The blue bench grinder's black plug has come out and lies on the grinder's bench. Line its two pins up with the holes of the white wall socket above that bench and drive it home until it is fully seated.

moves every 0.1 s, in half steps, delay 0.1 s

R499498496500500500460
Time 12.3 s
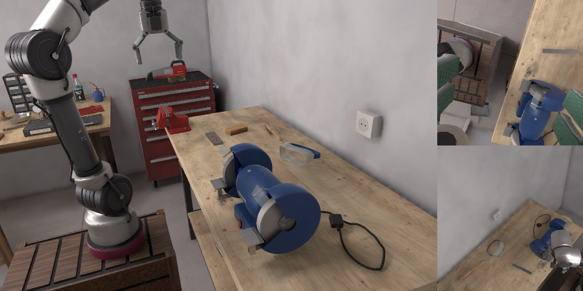C525 R449540500501600500595500532112

R516504488498508501460
R543514473495520503460
R570524459495532505500
R587528450494536507500
R597532442495536505460
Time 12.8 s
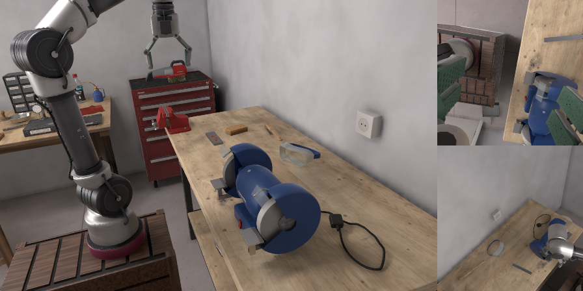C525 R459544495497600498599504516092

R604534440497534503471
R602536439499532502500
R602538439501526502500
R602540441504520501500
R602544441504518499500
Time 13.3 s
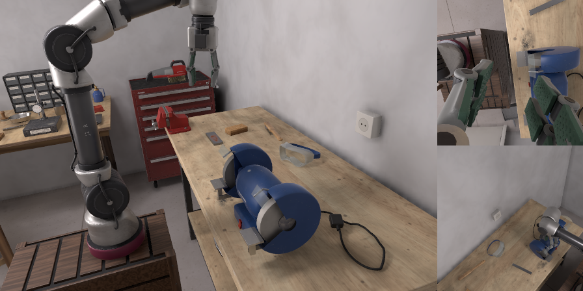C525 R489555479490600500599510488050

R600546441505514497500
R598550440507510496500
R597554442508508494500
R597556444506506493500
R594560446506502493500
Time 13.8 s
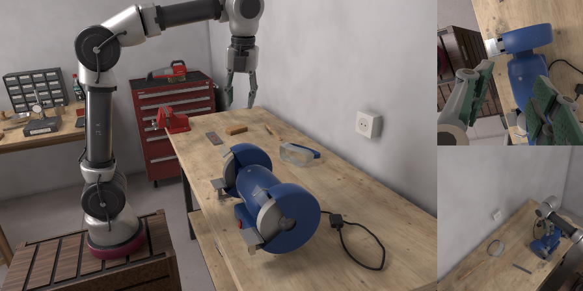C525 R515569465492599508597510479050

R592564445508500494500
R590568446508500492500
R589570448507500491500
R587574450505498491500
R586578452507496491500
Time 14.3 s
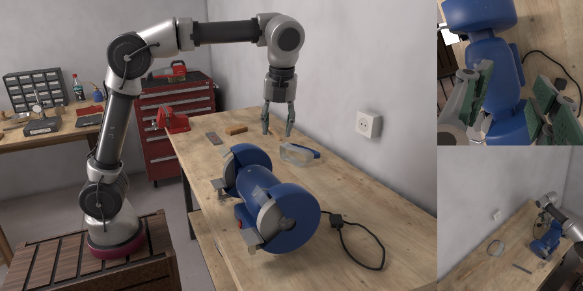C525 R536586453496599514598507479050

R581580454507496491500
R579584454505496491500
R576588457505496491500
R575590461505494491500
R570592464505494491500
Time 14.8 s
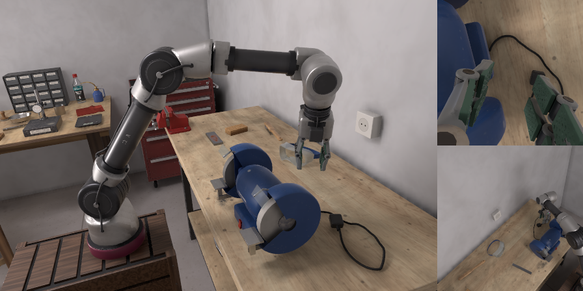C525 R557608442500598520599503483050

R566594467505494491500
R558590471
R548584478501496496500
R535574487501496498500
R523564494502496499500
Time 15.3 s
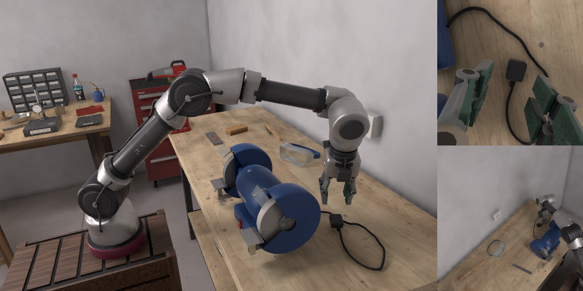C525 R573634435503597523599500488050

R513542499
hold
R500500500
hold
hold
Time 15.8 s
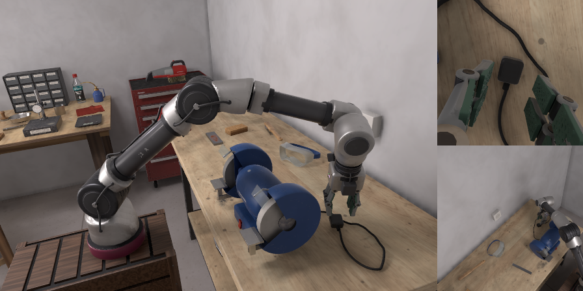C525 R575640435503597524599499489050

hold
hold
R497494497
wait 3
R499516502499498502500
R501534504499494502500
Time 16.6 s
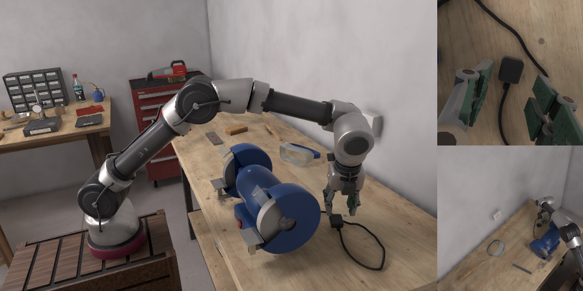C525 R575640435503597523599499489050

R502548509502494501500
R502546509502494499500
R500542506
R499534504500498500500
R499524504
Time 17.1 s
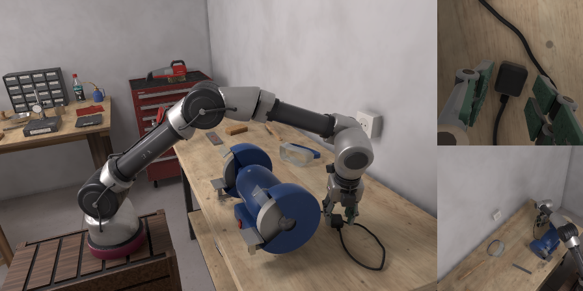C525 R575652437501597524600500494050

R499514504
R498506501
hold
R499498498
R499498498500500500460
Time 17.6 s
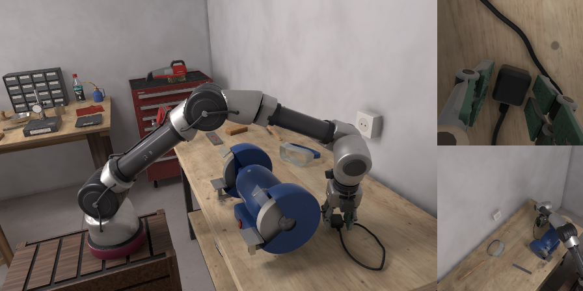C525 R575655438501597524600500494050

R499498498500500500460
R499496498500500500460
hold
R498498499500500500460
R498498499
R499494498
R499476496
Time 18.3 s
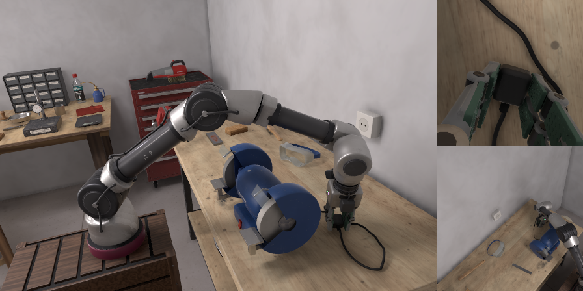C525 R575655438501597524600500494035

R497454495
R498442493
R498446493
R499466496
R499486498
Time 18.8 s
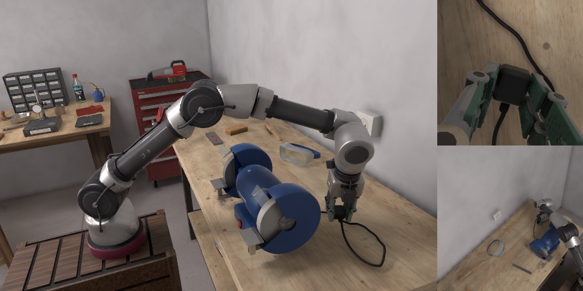C525 R575644437501597524600500494035

hold
hold
R500464494500508492500
R501428490499516481500
R502396486497524472500
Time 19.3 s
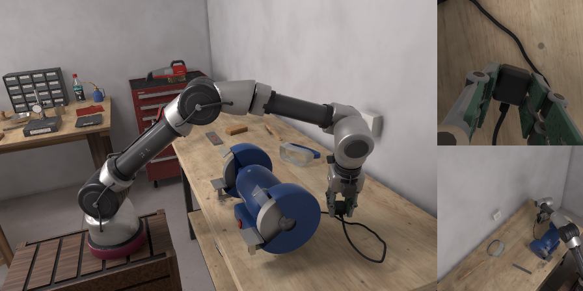C525 R576637436508597524599494489035

R505386489497530468500
R507378496498536462500
R509380505501540459500
R509392519506540456500
R513408537512538458500
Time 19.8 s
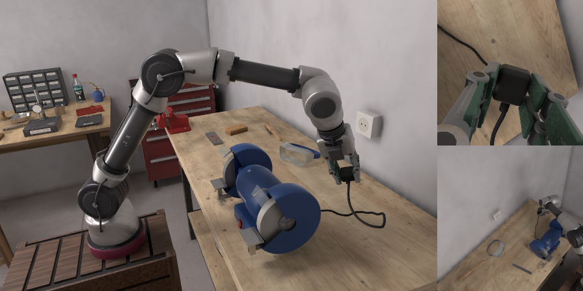C525 R578608437546587516583463458035

R518428563518536457500
R522450585525534457500
R525474605528528460500
R528492614531520465500
R531504619531514469500
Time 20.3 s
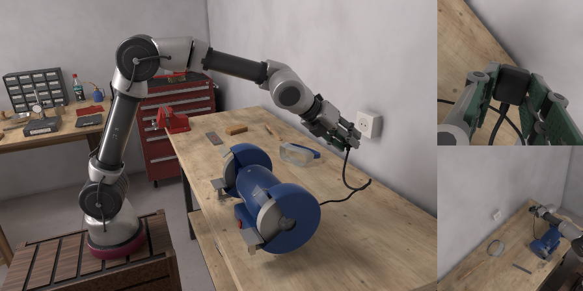C525 R584597460577562515552452429035

R532514621533510472500
R532520621534506474500
R532522621536504475500
R534520622538504475500
R536520622541502474500
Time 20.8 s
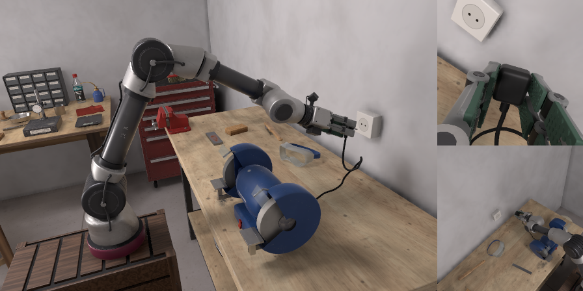C525 R593602491590537525537467413035

R536520608542502475500
R534518593544500475500
R529512568539500478500
R522508546535500481500
R516502525528500483500
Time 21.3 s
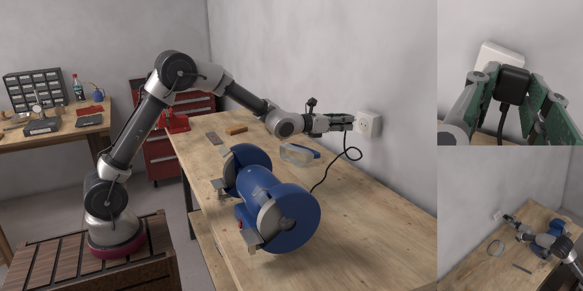C525 R601606512595509531532493406035

R511500511523500486500
R505498504513500491500
hold
hold
hold
hold
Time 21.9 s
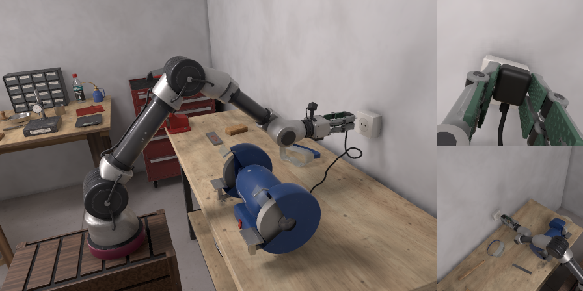C525 R603606514595500532532501405035

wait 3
R506514502
R514532508
R523544513
R527538514502500501500
R528524512
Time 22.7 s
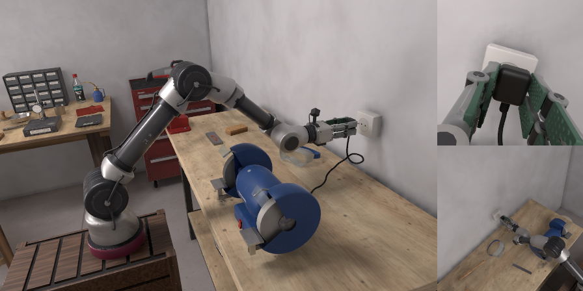C525 R606614517595500532532501405035

R526508510
R522498504
R518498503
R514496502500500500500
R514494502
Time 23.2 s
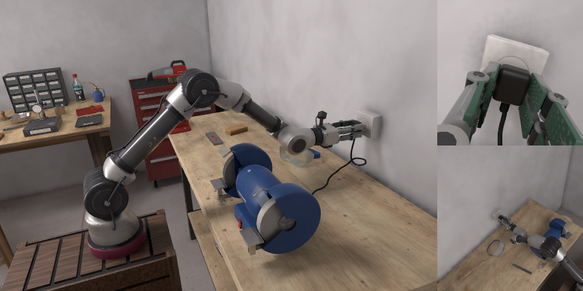C525 R613616520595501532532501405035

R514494502
R518494503500502500500
R522494504
R522494502502500501500
R522494502
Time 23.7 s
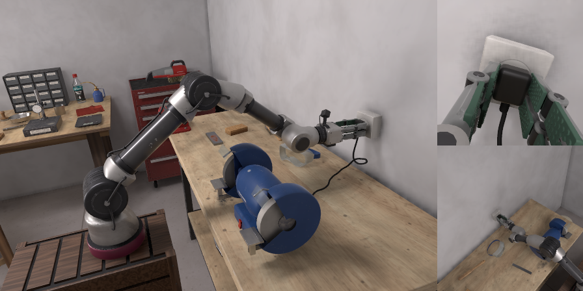C525 R616616521595502532532501405035

R524496505
R522496504
R518496503503502497500
R512496501
R505496497
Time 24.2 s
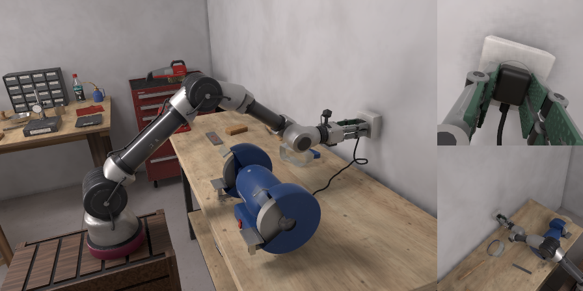C525 R617616521595501532532501405035

R501496496
R497496495
hold
hold
R505496497
R511496499
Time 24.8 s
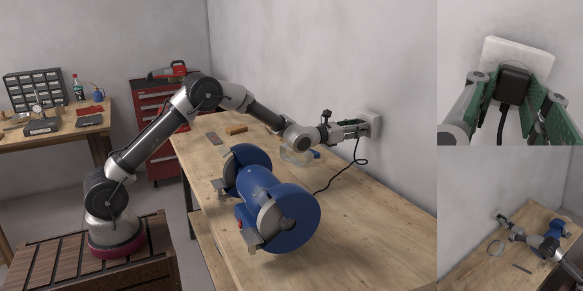C525 R617616521595501532532501405035

R513496499
R515496500
R508496500
R503496497502500499520
R501496496
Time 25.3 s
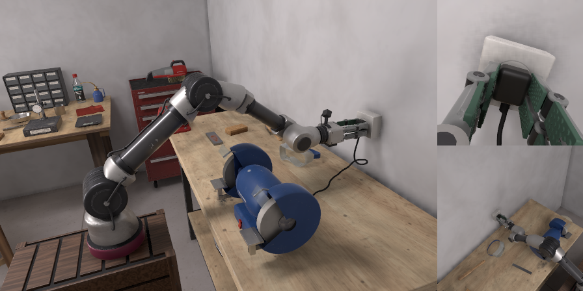C525 R617616521595501532532501405035

hold
hold
hold
R496496499
R494496498
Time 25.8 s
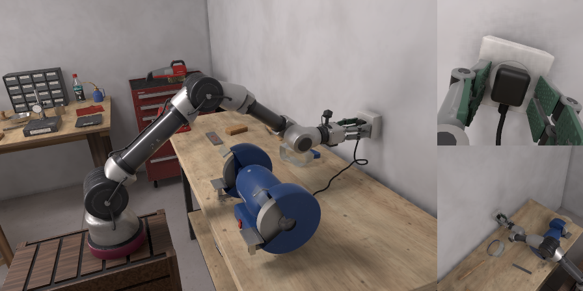C525 R618616521595500532532501405055

R476494491
R457488484
R440466477
R438446476500500500520
R451424482
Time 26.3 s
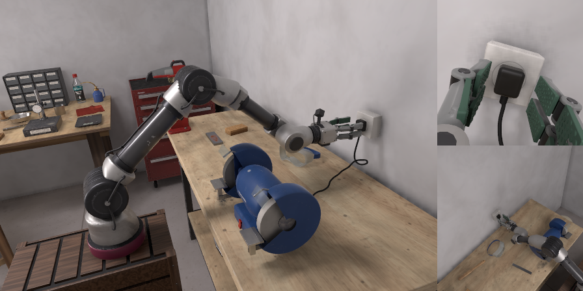C525 R607611517595500532532502405055

R472416490
R487420494
R495434496
R499458498
hold
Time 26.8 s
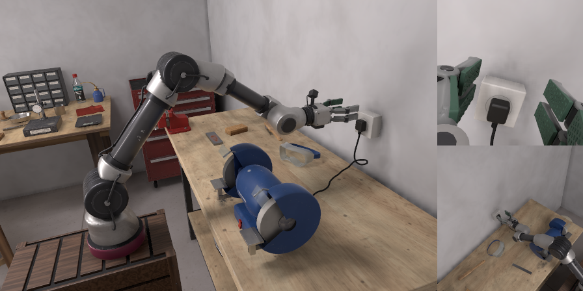C525 R603594516595501532532501405075

hold
hold
hold
hold
hold
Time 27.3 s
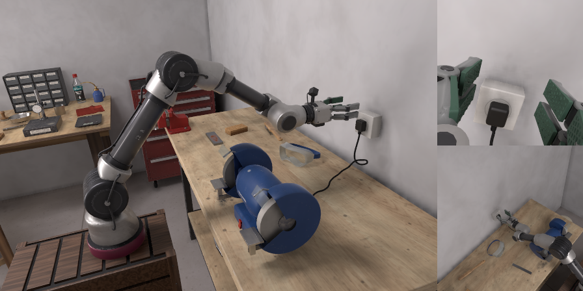C525 R603594516595500532532501405075

hold
hold
hold
hold
hold
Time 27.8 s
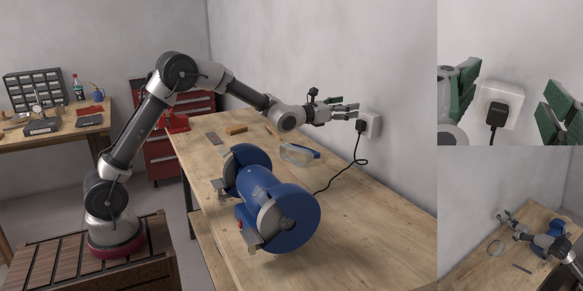C525 R603594516595500532532501405075

done
